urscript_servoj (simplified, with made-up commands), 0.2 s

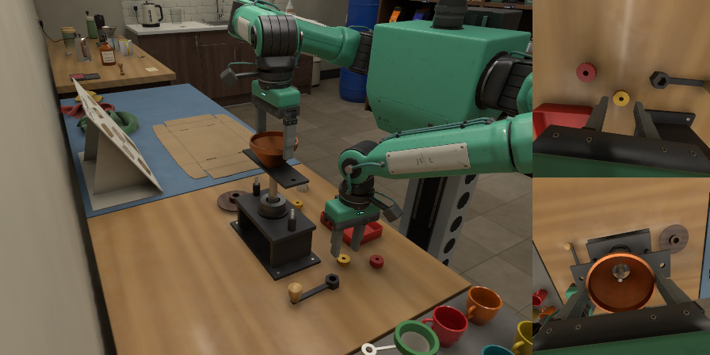R joints 107 14 -95 83 -74 91 -106, 602 14 259, 0 0 -100, -8 -100 0, 101. L joints 102 39 -120 116 87 -64 158, 512 163 44, 5 -2 -100, 99 -14 5, 42. Torso joints 627. Base. Camera 1009 592 568, -49 -73 -48, -83 55 1
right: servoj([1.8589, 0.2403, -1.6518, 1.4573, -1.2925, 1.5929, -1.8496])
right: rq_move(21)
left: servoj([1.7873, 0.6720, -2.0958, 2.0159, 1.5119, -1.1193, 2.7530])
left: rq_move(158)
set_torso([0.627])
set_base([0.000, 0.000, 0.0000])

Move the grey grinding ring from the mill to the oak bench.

right: servoj([1.9250, 0.2283, -1.6260, 1.4024, -1.2363, 1.6530, -1.8803])
right: rq_move(45)
left: servoj([1.7983, 0.6758, -2.0879, 2.0203, 1.5252, -1.1302, 2.7489])
